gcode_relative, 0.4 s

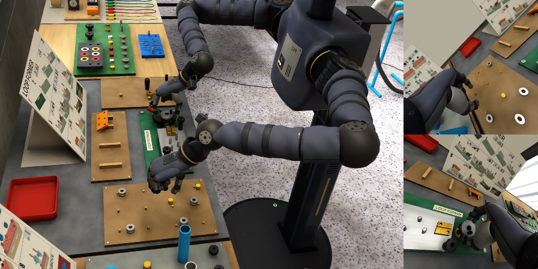R 490 -61 76, 0 1 -100, 95 -32 0, 37, tips 16 20 124, 24 71 125, 7 72 125, -10 43 56, -22 41 51. L 555 333 111, 0 0 -100, -98 19 1, 19, tips 15 -23 124, 15 -71 126, 6 -44 74, -10 -41 66, -22 -39 60. Base. Camera 685 1109 890, -21 -77 -60, -97 21 8

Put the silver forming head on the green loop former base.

T1 G91 G1 X-0.6 Y0.5 Z-7.0 A-0.5 B0.4 C0.4 S22.2
T2 G91 G1 X0.0 Y0.0 Z0.0 A0.0 B0.0 C0.0 S19.2
